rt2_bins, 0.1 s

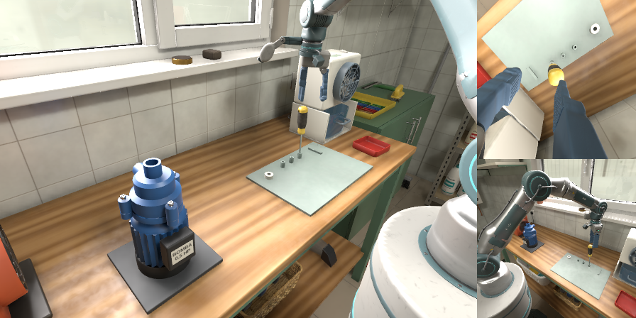R 671 -50 244, 0 0 -100, 47 88 0, 54. Base. Camera -127 487 539, 81 -31 -50, -35 -94 3

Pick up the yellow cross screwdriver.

0 128 128 128 127 129 135 103 128 128 128
